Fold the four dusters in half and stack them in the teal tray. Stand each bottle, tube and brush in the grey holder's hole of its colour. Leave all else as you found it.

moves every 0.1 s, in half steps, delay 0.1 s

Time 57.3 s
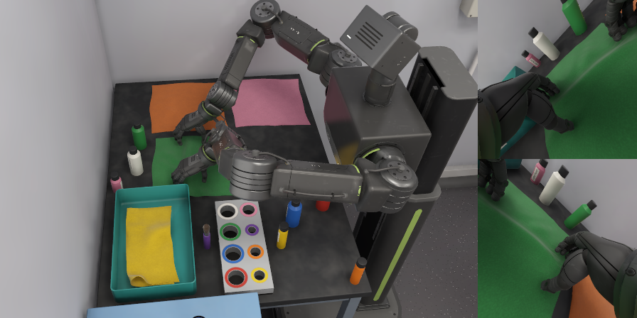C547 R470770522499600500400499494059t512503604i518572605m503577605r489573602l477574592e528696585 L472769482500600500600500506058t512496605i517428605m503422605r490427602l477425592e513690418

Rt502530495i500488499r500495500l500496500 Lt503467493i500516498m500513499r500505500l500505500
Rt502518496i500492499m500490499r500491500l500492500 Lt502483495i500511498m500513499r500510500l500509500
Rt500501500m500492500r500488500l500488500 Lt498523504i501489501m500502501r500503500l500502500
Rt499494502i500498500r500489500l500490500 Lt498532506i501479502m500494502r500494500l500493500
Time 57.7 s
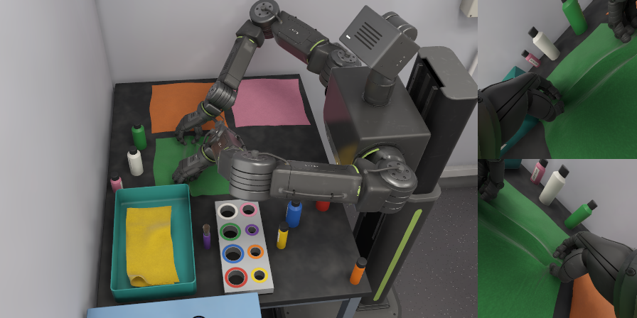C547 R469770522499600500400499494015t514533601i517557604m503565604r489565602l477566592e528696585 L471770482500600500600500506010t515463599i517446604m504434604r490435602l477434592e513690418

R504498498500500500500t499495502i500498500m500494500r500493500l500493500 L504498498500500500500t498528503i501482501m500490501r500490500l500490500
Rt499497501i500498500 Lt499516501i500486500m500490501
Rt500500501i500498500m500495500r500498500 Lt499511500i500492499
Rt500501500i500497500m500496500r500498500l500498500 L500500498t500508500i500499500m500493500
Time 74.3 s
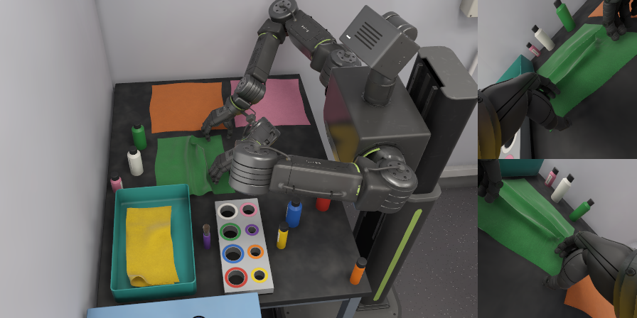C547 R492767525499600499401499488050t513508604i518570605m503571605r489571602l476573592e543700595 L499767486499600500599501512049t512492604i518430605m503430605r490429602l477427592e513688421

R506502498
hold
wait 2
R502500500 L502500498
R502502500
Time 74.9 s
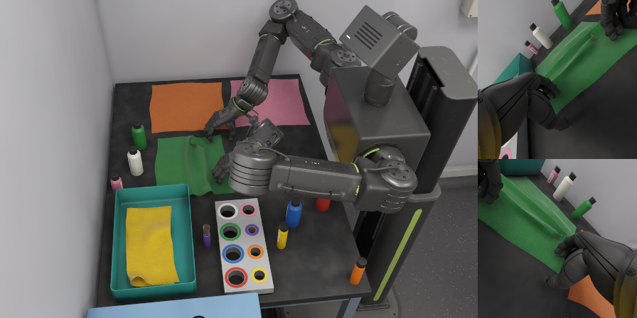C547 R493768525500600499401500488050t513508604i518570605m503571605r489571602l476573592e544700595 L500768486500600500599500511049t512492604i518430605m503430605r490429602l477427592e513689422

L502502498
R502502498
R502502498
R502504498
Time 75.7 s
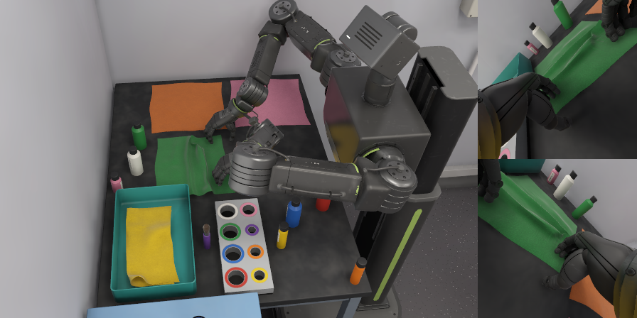C547 R493769525500600499401500488050t513508604i518570605m503571605r489571602l476573592e544700595 L500769486500600500599500511049t512492604i518430605m503430605r490429602l477427592e513690422

R512504501 L508502500
R516504501 L510502501
R520504501 L514502501
R522502501m500496501 L514502501
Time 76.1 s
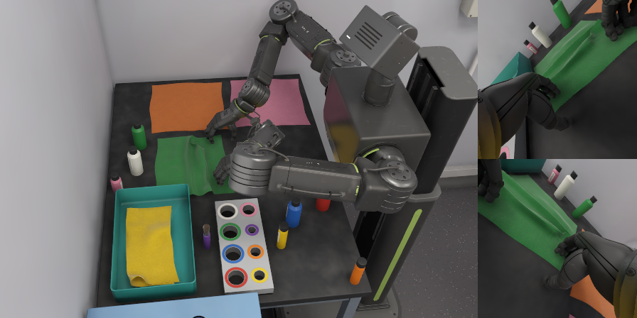C547 R494769525499600500401499488052t513508604i517572605m503575605r489571602l476573592e544701595 L501769486500600500599500511049t512492604i518430605m503430605r490429602l477427592e513690422

R524502501i500499500m500493500 L516502501
R524502501m500491500 L516502501
R520504501m500490500 L518500501i499500500
Rm501490500 L516500499
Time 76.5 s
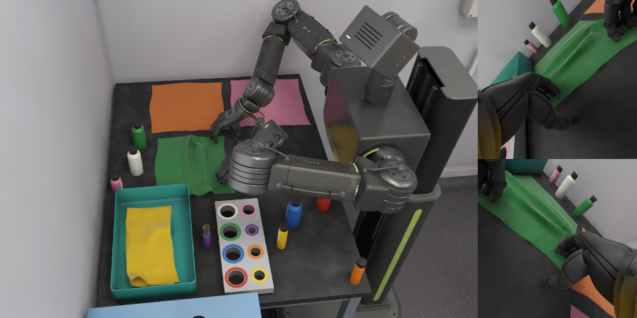C547 R498769526499600500401499488052t513508604i517571605m503575605r489571602l476573592e546701596 L503769486499600500599501512051t512492604i518429605m503426605r490429602l477427592e513690423

R508504500m501490500 L512500499m500504500
Rm501489499 Li500501500
Rm500488499 Lm500505501
hold
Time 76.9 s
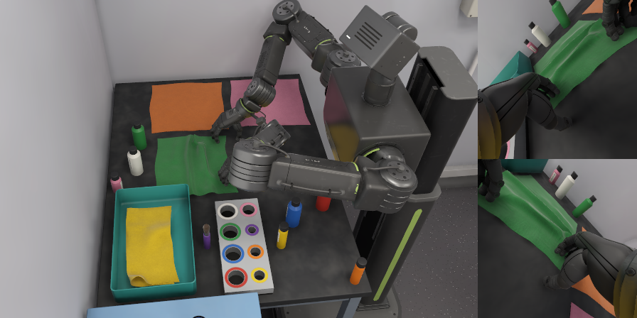C547 R498769526499600500401499488051t513508604i518571605m504573605r489571602l476573592e547702597 L505769486499600500599501511051t512492604i517429605m503427605r490429602l477427592e513689424

Rm500490499
Lm500506500e502492506
hold
hold
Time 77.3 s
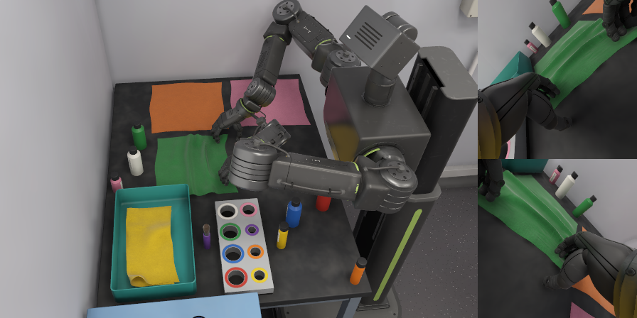C547 R498769526499600500401499488049t513508604i517570605m504569605r489571602l476573592e547702597 L505769486499600500599501511051t512492604i517429605m504428606r490429602l477427592e513689425

R504500500m500493500 L502498498500498498500m500506499
R500494498500500496500 L502494498m499507499
R496484498i501501500m499494500 L498484500
R492472496m499498500 L492474498500500498500m500499500
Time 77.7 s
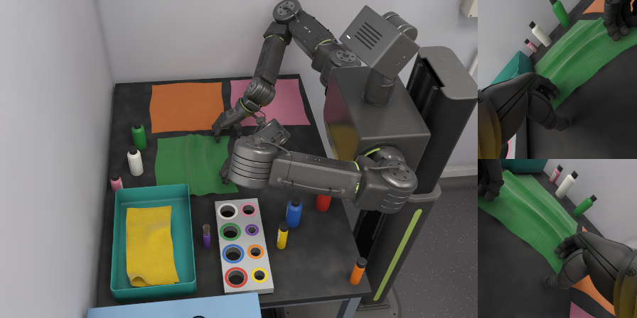C547 R498769526500600500401500488046t513508604i517570605m504564605r489571602l476573592e547702597 L505769486500600500599500512048t512492604i517429605m503433605r490429602l477427592e513688425

R482468495498500498500m500505500 L482470497m501496500
R474470493m500507500 L472472495
R462476492i499500500 L460478494m500497500
R454482494m500503500 L450484491e503488486
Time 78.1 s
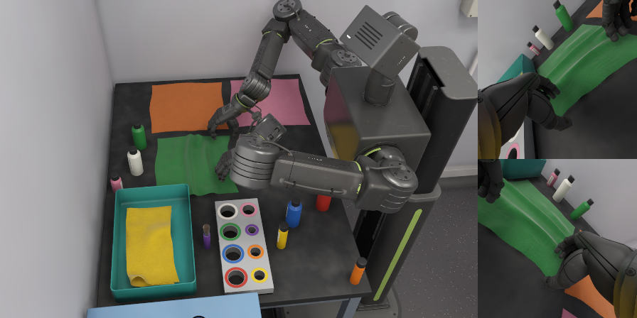C547 R495764525501600499401501488049t513508604i518571605m503569605r489571602l476573592e546700596 L501764486501600500599499512049t512492604i517429605m504430605r490429602l477427592e514685423

R450488493e469496484 L444488491
R448492493e467498484 L443492489e499506480
R446494491 L441494489
R444498491 L441498489
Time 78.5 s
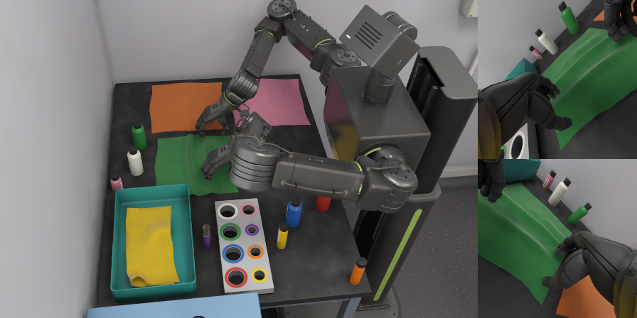C547 R486762524502600499401502488050t513508604i517571605m503570605r489571602l476573592e541699594 L491762485501600500599499512050t512492604i517429605m503429605r490429602l477427592e514684420

R444500489 L441502489
R444504491 L443504489
R450508491 L446508491
R458512494 L456512492
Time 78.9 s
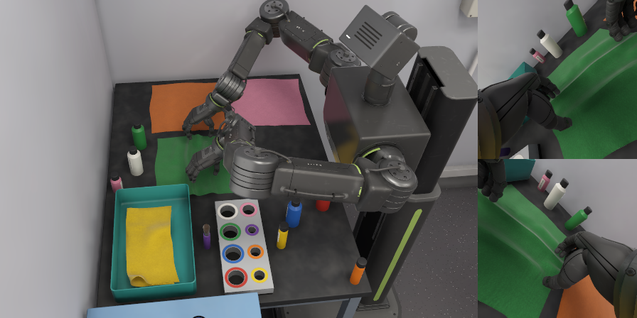C547 R475763523502600499401502488050t513508604i517571605m503571605r489571602l476573592e535698590 L481763483501600500599499512050t512492604i517429605m503429605r490429602l477427592e513686417

R470518494500498502500 L470520494500498502500
R482524495 L482526495500496502500e497516512
R492524498 L492524498
R496518498500498500500 L498516498
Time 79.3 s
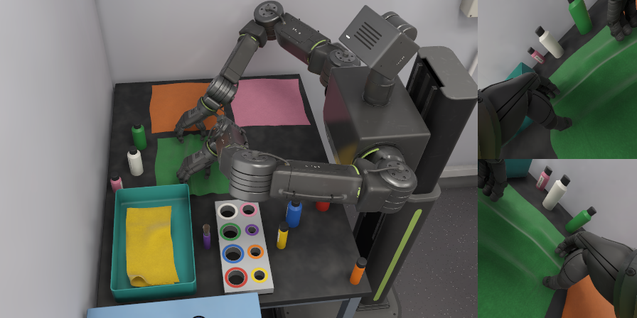C547 R470767522502600499401501487050t513508604i517571605m503571605r489571602l476573592e531699587 L475767482501600500599499513050t512492604i517429605m503429605r490429602l477427592e513690418

R500508498 L502508498500498500500
hold
hold
hold
R502500498 L502500500
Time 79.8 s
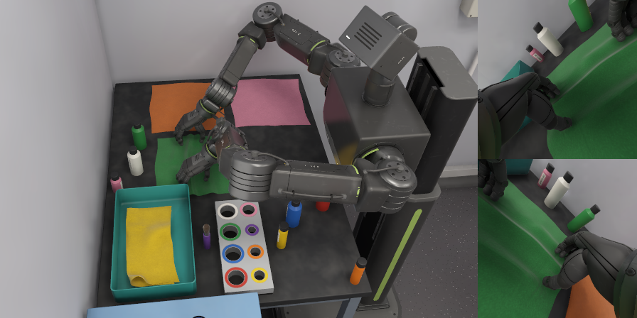C547 R470768522502600499401502486050t513508604i517571605m503571605r489571602l476573592e530700587 L475768482501600500599499515050t512492604i517429605m503429605r490429602l477427592e513691419

R502502498 L502502500
R502504498
R502506500 L502504498
R502506500
R502506500 L502504498
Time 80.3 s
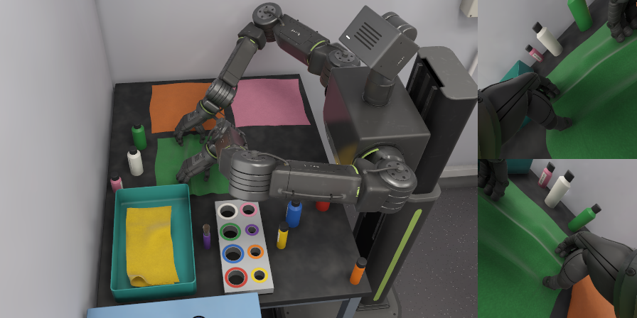C547 R469769522502600499401502486050t513508604i517571605m503570605r489571602l476573592e530700587 L475769482501600500599499515050t512492604i517429605m503429605r490429602l477427592e513691419

R502506500 L500504498
R502506500502500500500
hold
Ri501499500
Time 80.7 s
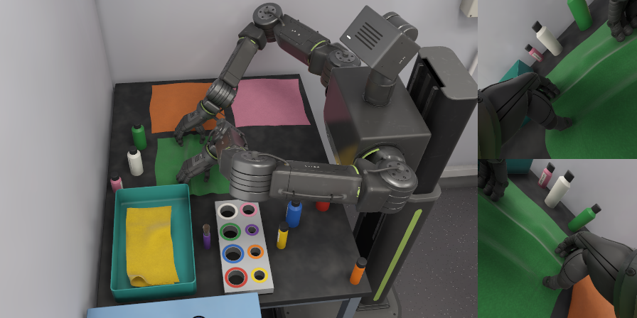C547 R470769522501600499401501486050t513508604i517571605m503571605r489571602l476573592e530700587 L475769482501600500599499514050t512492604i517430605m503429605r490429602l477427592e513691419

Rm500501501 L502504498m500500501
hold
Li501499501
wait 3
L500504498
R502504498m499501502
Rt499500501 Li500499499
hold
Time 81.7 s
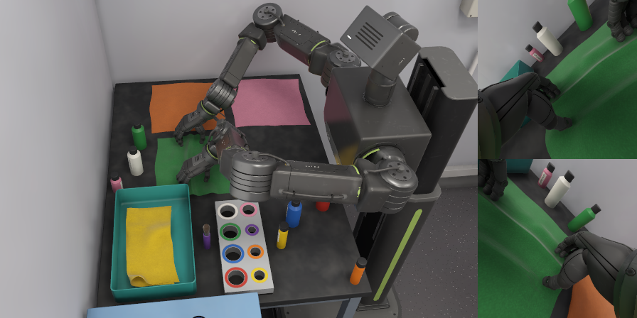C547 R469769522500600500401500486050t513508604i518571605m504570605r489571602l476573592e530700587 L475769482500600500599500515050t513492604i518430606m504430605r490429602l477427592e513691419

Li500498499
Rt500500499i499500500m500502501 Li500499500m500499501
Ri499496500m500497500r500497500l500497500 Lt500496500i500504500m500503500r500503500l500504500
Rt500503499i500495500m500495500r500495500l500496500 Lt500495500i500506500m500505500r500505500l500505500
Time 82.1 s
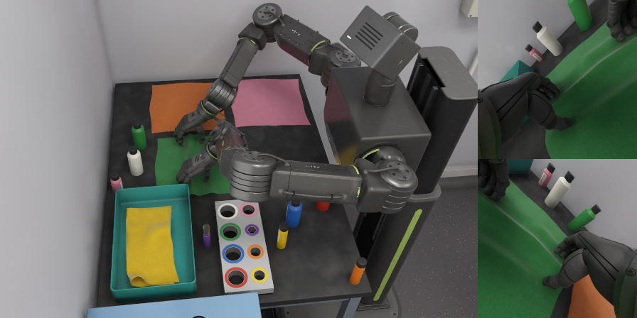C547 R469769522500600500401500486049t512508605i518570605m503570605r489571602l476573592e530700586 L475769482500600499599500514050t513492604i518429605m504430605r490429602l477428592e513692419

Rt500505500i500495500l500496500 Lt500495500i500506500r500505500l500505500
Rt500505500i500495500m500495500r500495500l500496500 Lt500495500i500505500r500505500l500505500
Rt500505500i500495500r500495500l500496500 Lt500495500i500505500m500505500r500505500l500505500
Rt500504500i500495500m501500500r500494500l500496500 Li500505500r500505500l500505500
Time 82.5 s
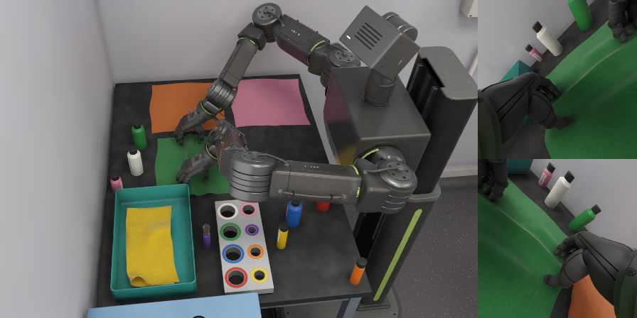C547 R469769522500600500401500486042t512512604i518565605m503569605r489565603l476567592e530700586 L474769482500600499599500514043t512489605i518435605m504431605r490435602l477435592e513691419

Rt500504500i500495500r500494500l500496500 Lt500495500m499500500r500505500l500505500
Rt500504500r500494500l500496500 Lt500495500i500504500r500505500l500505500
R504506500t500504500i500499500r500494500l500496500 Lt500495500i500504500r500505500l500505500
Rt500504500r500494500l501495500 Lt500495500r500505500l500505500
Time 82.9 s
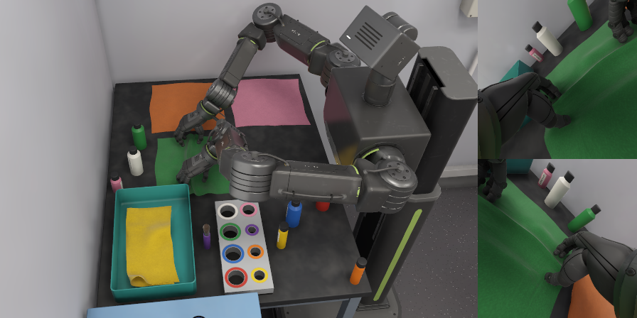C547 R469769522500600500401500486038t513516604i518566606m504569605r489557603l476562592e530700587 L474769482500600500599500514040t512487605i518438605m503431605r490441602l477441592e513691419

Rt500504500r500494500l501495500 Lt500494500i500505500m501500500r500506500l500505500
Rt500504500i500499500r500494500l500495500 Lt500494500i500505500r500506500l500505500
R502504500t500505500i500499500r500494499l500495500 Lt500493500i500506500r500506500l500505500
Rt500505500r500494499l500495500 Lt500493499i500504499r500506500l500505500
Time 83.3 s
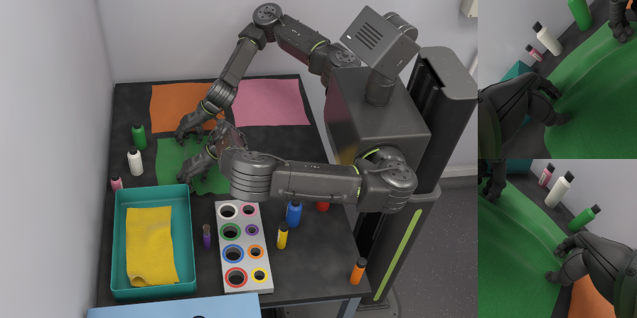C547 R469769522500600500401500486037t513518605i518567606m504569605r489550603l477556592e530700587 L474769482500600500599500514035t512483605i518439606m504431605r490448603l477448592e513691419

R502506500t500506500i500499500r500494500l500494500 L502504500t500493499i500502499r500506500l500505500
Rt500507500r500495500l500494500 Lt500493499r500506499l500506500
Rt500507499r500494499l500494500 Lr500506499l501506500
R500504500t501512497i500494499m500497500r500514499l500513500 Lt501494500i500499500r500506499l501506500
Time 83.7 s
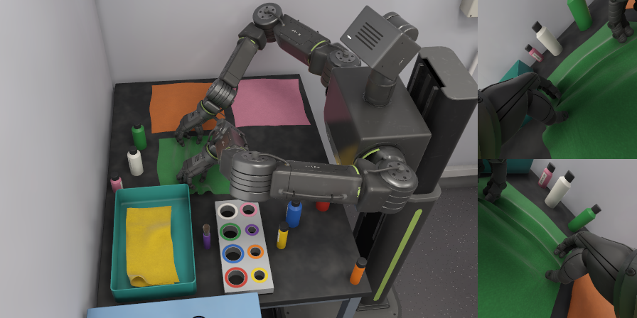C547 R470769522501600500401501486035t513520605i518567606m504568605r489545603l477548592e530700587 L475769482501600500599499514030t512479605i518441605m504431605r490454603l476454592e513692419

Rt502526491i499486498m500493499r501517499 Lt501494500r500506500l501505500
R500504500t504535483i499479495m500489498 Lt502491498i500503500m500502500r499495500l499497501
Rt504528485i499481495m500489498r501504500l501503499 Lt503476491i500511497m500507499r500485499l500482500
R504504500t502515491i500487496m500490498r500496499l500498499 Lt505463483i499518495m500511498
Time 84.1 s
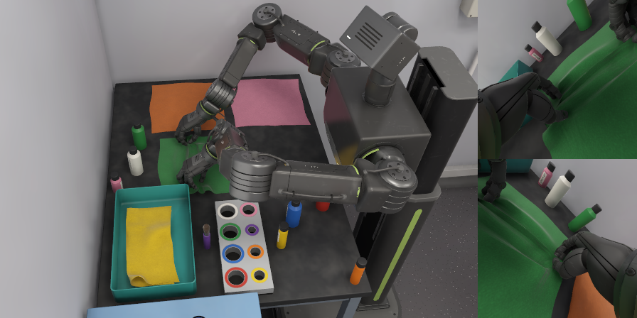C547 R469770522501600500401501486000t515545597i517555604m504561604r490560602l477562592e530700586 L475769482501600500599499514025t512475605i518443605m504432605r489455602l476456593e513691419

Rt502514492i500486495l500496500 Lt504470483i499517494m500511498
Ri500485495m500494499r500496499 Lt503480488m500509498r501499500l501497499
Rt502515491r500497500l500498500 L504502498i500516494r500502500l500502499
R502504498i500484495m500494498l500498500 Lt504481489i500517494m500506499r500503500
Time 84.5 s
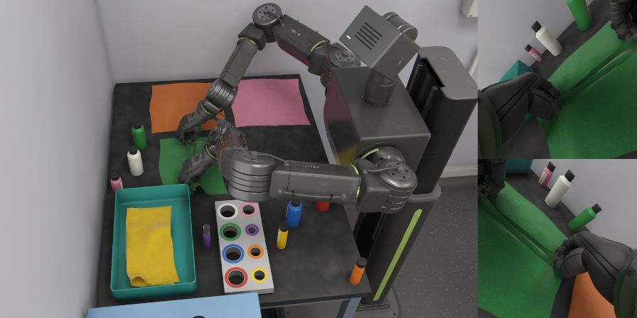C547 R469770522501600500401501486000t515546597i517555604m504557604r490555601l477558592e530700587 L474770482501600500599499514001t513458599i517447604m504441603r490443602l477442592e513692419

Rt502515491m500494498r500498500 L502504498t504480488r500503500l500502500
R502506498r500497500 Li499518494m500506499
Rt502515490i499483494m500493498 Lt503480487r500503500l500502500
Rr500497500l500499500 L502504498t503479487i498519493m500507498
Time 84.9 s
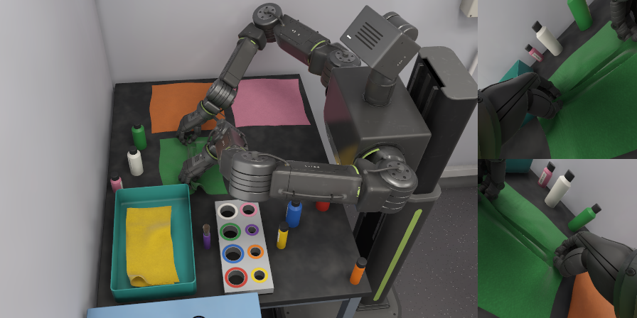C547 R470770522501600500401501486000t515547597i517556604m504557604r490552601l477556592e530700587 L475769482500600500599500515001t514458600i519447605m504442604r489445602l477444592e513692419

R502504500
Rt502516490 Ll500501500
Rr500501500 Lt504478486i501520492r500502500
R502506500i501482494 Li501520492
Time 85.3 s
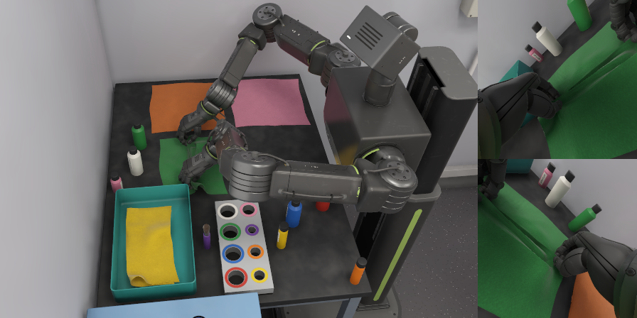C547 R470770522501600500401501486000t514547597i516556604m504557604r490551601l476556592e530700587 L475769482500600500599500514001t513458600i516447605m503442604r489446602l477446591e513692419

R500506500r500499500 Lm500506498l500501500
Rr500497499 L502504500r500502499
Rm500492498l500499500 Li499521492
R502504498t502516489r500499500
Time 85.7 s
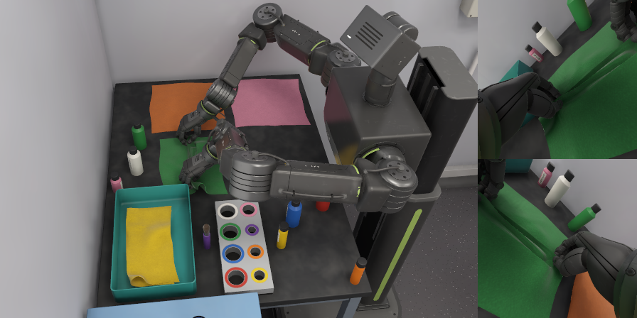C547 R470770522501600500401501486000t515547598i518556605m504557604r490550601l476555592e530700587 L475769483500600500599500514000t514458600i517446605m503445603r489447602l477447591e513692419

Rm500492497 Lm500505499
Rt502517489i499481493 Lt502477485r500502500l500501500
hold
Lt502476485m500505498
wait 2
R500502498 L502502502r501502499
R500500498 L502500502t502476484i495521491
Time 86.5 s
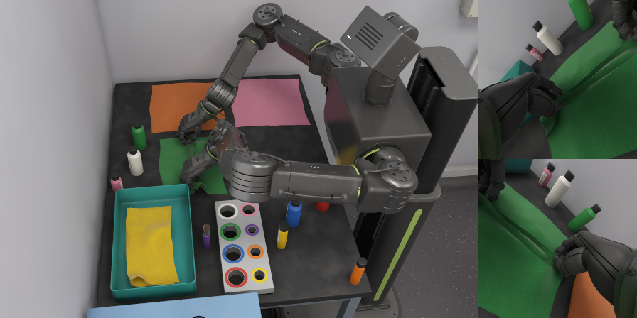C547 R470770522501600500401501486000t515547598i517556605m504557604r490550601l476555592e530700587 L475769482500600500599500515000t516458601i522447605m503445604r489448603l477448591e513692419

R500494498 L500494502
R500486498 L500488502500502500500m501506498r500502500
R500476498 L500478500
R502468498500502502500 L502470500502502500500
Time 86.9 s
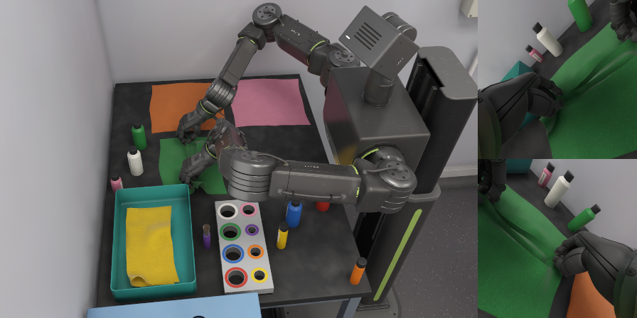C547 R469768522501600500401501486000t515547598i517556605m504556604r490550601l476555592e530700587 L474768482501600499599499514000t516458601i522447605m504445604r489448603l477448591e513691419

R502462498 L502462500502504500500l500501500
R500458498 L500458502
R498454496500502500500 L498454500
R498450498 L496452500500502500500e506470494
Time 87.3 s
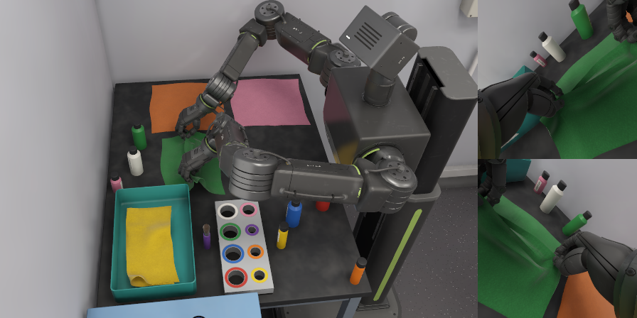C547 R469762522500600500401500487000t515547598i517556605m504556604r490550601l476555592e531698587 L474762483501600500599499512000t517458601i522447605m504445604r489449603l476449591e513688417

R498448496 L496450500
R500448498 L498450500
R498448496 L498448500
R498448496 L496448498
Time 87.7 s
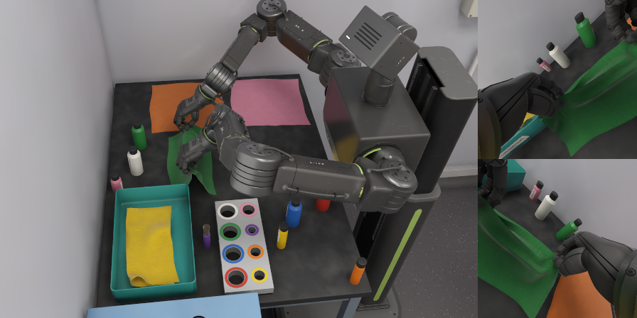C547 R468753522501600500401500488000t515547598i517556605m504556604r490549601l476555592e532695588 L473753483501600500599499512000t517458601i522447605m504445604r489449603l476449591e514683416

R496448496 L496448498e508470496
R496448496 L496450496e510464501
R496448496 L496448498e516450505
R498448496 L496450496e514458503
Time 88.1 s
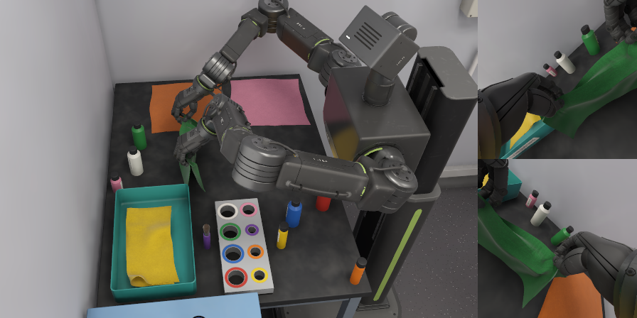C547 R467744521501600500401501488000t515547598i517556605m504556604r490549601l476555592e532692588 L472744483501600500599499512000t517458601i523447605m504445604r489449603l476449591e516677415

R496448498 L496448496e512466501
R496448496 L496448496
R494448496 L494448496
R494448494 L494450496e514470501
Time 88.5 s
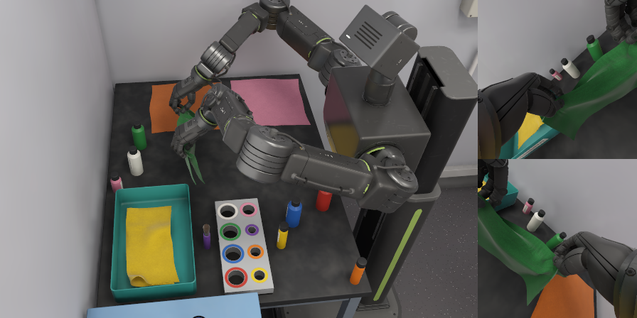C547 R466735521501600500401501488000t515547598i517556605m504556604r490549601l476555592e532689587 L471735483501600500599499512000t517458601i523447605m504445604r489449603l476449591e518671415

R494448496 L494448494e520460505
R496448496 L496448496e520462505
R496450496 L496450496
R494452496e495476490 L496454494
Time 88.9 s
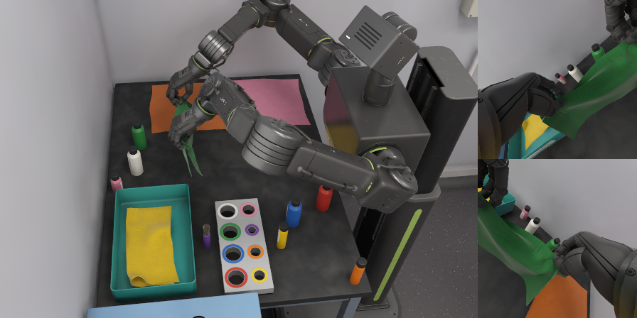C547 R465726520501600500401501488000t515547598i517556605m504556604r490549601l476555592e531686586 L470726482501600500599499512000t517458601i523447606m504445604r489449603l476449591e521664416

R494458494 L494458494
R496464494 L496464494
R498470496 L498470496
R498476498 L498476496
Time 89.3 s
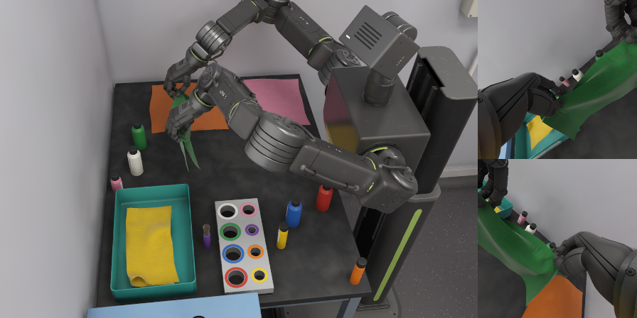C547 R464719520501600500401501488000t515547598i517556605m504556604r490549601l476555592e531683585 L469719481501600500599499512000t517458601i523447606m504445604r489449603l476449591e523662415

R500482498 L500484496
R500490498e500488496 L500488496
R502494498
R502496498
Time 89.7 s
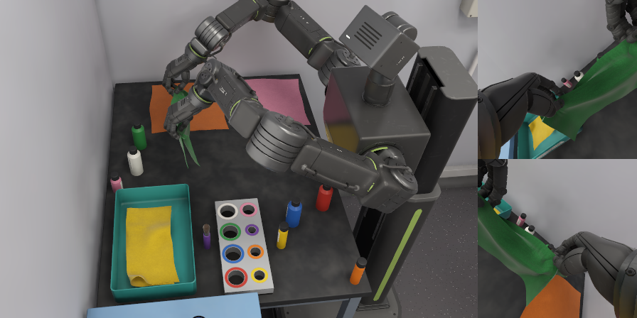C547 R463717520501600500401501488000t515547598i517556605m504556604r490549601l476555592e531681584 L468717481501600500599499512000t517458601i523447606m504445604r489449603l476449591e523661415

hold
hold
hold
hold
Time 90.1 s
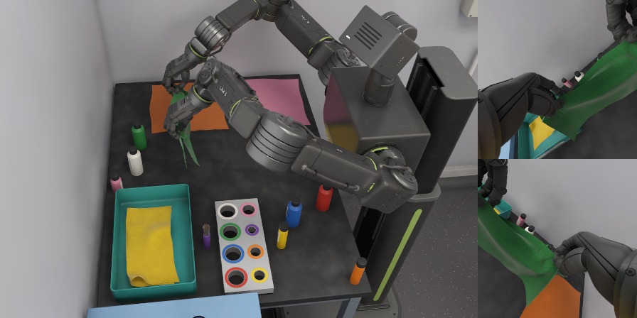C547 R463716520501600500401501488000t515547598i517556605m504556604r490549601l476555592e531680584 L468716481501600500599499512000t517458601i523447606m504445604r489449603l476449591e523661415

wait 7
R502498496 L502498496
R500498492 L502498494
R501498488 L501498488
R499498482 L499500482
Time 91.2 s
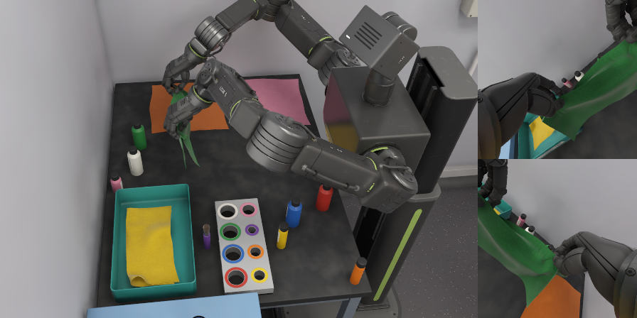C547 R463716519501600500401501488000t515547598i517556605m504556604r490549601l476555592e531680584 L468716480501600500599499512000t517458601i523447606m504445604r489449603l476449591e523661414

R499498476 L499500476
R498498470e483482479 L498500470
R496498464e481474473 L496498464
R496498458e480472469 L496498458500500502500
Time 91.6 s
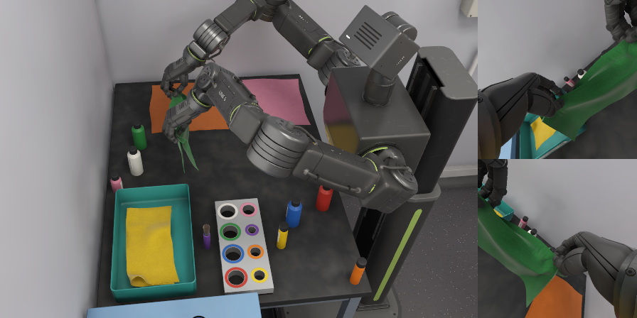C547 R463716516501600500401501488000t515547598i517556605m504556604r490549601l476555592e528679582 L468717477501600500599499511000t517458601i523447606m504445604r489449603l476449591e524661411

R495498450 L497498450
R495496444500500502500 L495498444
R493498440 L493498440e512500455
R493498436 L491498435
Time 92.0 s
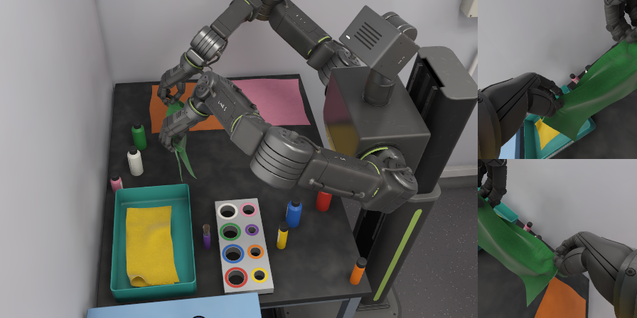C547 R461716506501600500401501488000t515547598i517556605m504556604r490549601l476555592e524674576 L466716468500600500599500511000t517458601i523447606m504445604r489449603l476449591e525661404

R491498433e469474444 L491498433
R494498432e473466441 L494498432
R493498434 L493498434
R493496434 L493498434
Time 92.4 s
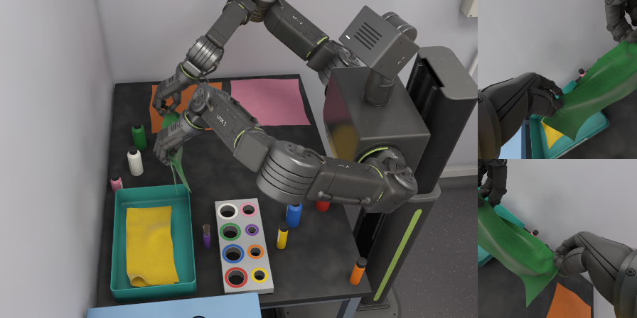C547 R459716495500600500401500488000t515547598i517556605m504556604r490549601l476555592e519670567 L464716456500600500599500511000t517458601i523447606m504445604r489449603l476449591e528661396

R493498434 L493498434
R493500434 L493500434
R494500430 L494500432e520508457
R494502428 L494502428
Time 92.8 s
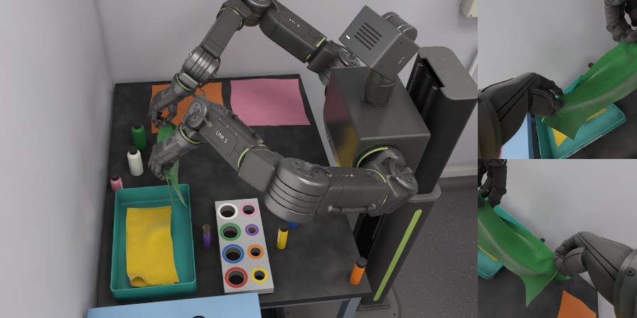C547 R458716483500600500401500488000t515547598i517556605m504556604r490549601l476555592e514667556 L463716445500600500599500511000t517458601i523447606m504445604r489449603l476449591e531663387

R494504424500502502500 L494504424
R494506422 L494506420
R494508420 L494510420
R494512422 L494512422
